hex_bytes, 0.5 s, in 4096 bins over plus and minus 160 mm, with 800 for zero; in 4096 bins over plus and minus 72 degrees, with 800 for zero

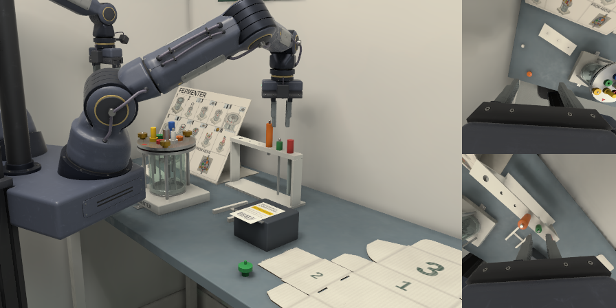R 143 292 1358, 0 100 0, 100 0 -2, 27. L -398 218 1569, 0 100 0, 80 0 -60, 82. Base. Camera 1290, 0 27 96, 100 0 0

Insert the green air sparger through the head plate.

80A7F38AC800800800C037FD7FC80080080080041A800800800
